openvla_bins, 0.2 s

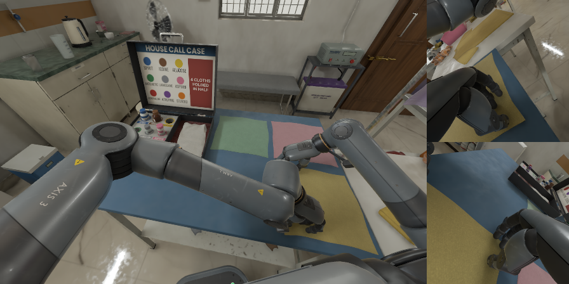R 286 104 599, 2 69 72, -99 -11 12, 27, tips 17 30 124, 26 79 125, 6 68 125, -13 41 66. L 247 243 465, -1 71 71, -99 -12 10, 28, tips 17 -27 124, 27 -80 125, 6 -63 125, -13 -41 66. Base. Head -11 46. Camera 519, 0 -70 -72

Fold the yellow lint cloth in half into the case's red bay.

128 128 128 128 128 128 60 128 130 128 128 129 128 128 128 128 128 128 128 128 128 128 128 128 128 57 128 126 128 128 127 128 128 130 128 128 128 128 128 128 128 128 128
